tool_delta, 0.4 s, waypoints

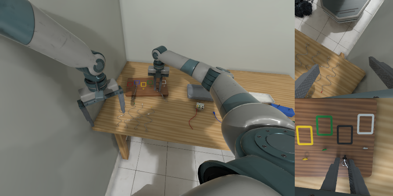R 70 603 706, 0 100 0, 99 0 -13, 22. L -170 458 353, 0 100 0, -85 0 -52, 128. Camera 639, 0 70 71, 100 0 0

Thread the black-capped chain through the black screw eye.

R508500501500500500500 L500500500500500500500
